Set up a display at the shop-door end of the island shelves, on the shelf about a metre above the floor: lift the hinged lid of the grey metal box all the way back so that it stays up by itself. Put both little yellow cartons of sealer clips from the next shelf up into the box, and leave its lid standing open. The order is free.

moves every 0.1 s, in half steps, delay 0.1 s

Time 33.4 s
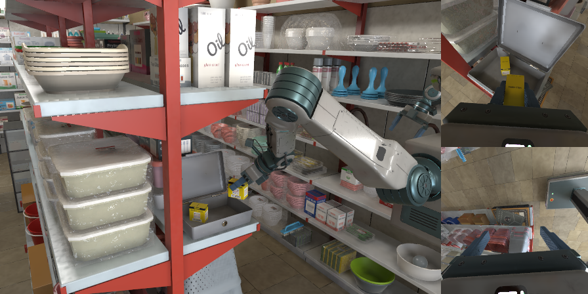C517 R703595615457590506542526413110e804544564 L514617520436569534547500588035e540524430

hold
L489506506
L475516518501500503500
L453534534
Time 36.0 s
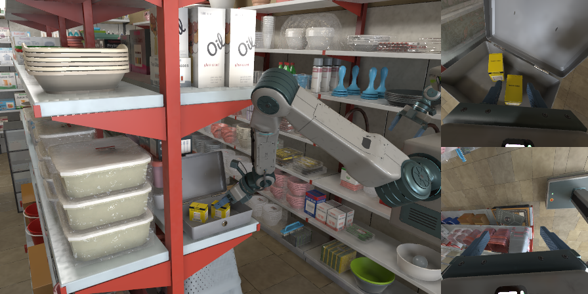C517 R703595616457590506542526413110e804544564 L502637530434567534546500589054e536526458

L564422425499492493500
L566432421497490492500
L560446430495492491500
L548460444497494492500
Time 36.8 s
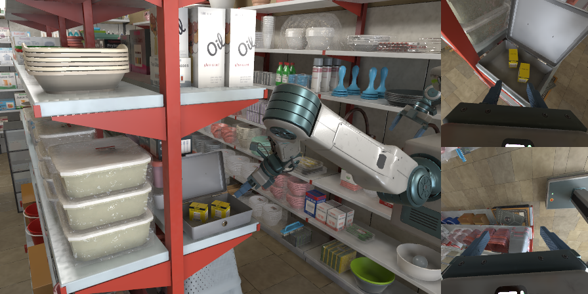C517 R703595615457590506542526413110e804544564 L518619512436572528540499592054e538532421

hold
hold
hold
hold
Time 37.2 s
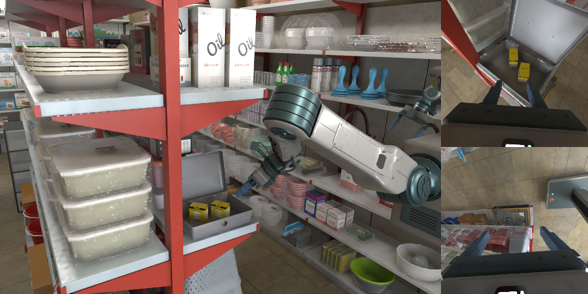C517 R703595616457590506542526413110e804544564 L518619512436572528540500592054e538532421

hold
L499498497
hold
hold
hold
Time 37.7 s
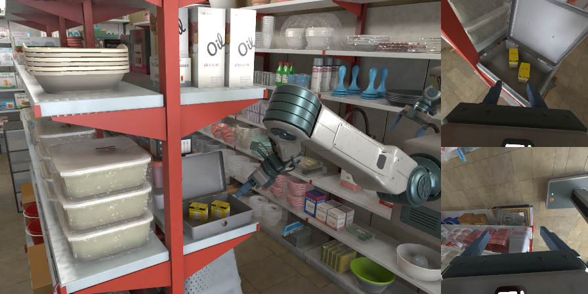C517 R703595615457590506542526413110e804544564 L518619512436572528540499592054e538532421

hold
hold
hold
hold
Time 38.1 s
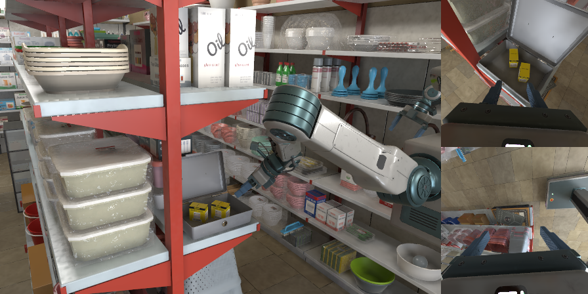C517 R703595615457590506542526413110e804544564 L518618512436572528540499592054e538532421

hold
hold
hold
hold
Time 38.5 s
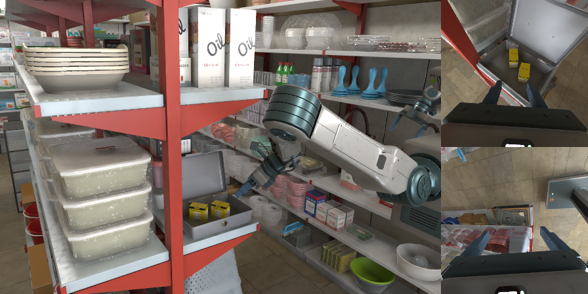C517 R703595615457590506542526413110e804544564 L518619512436572528540500592054e538532421

done
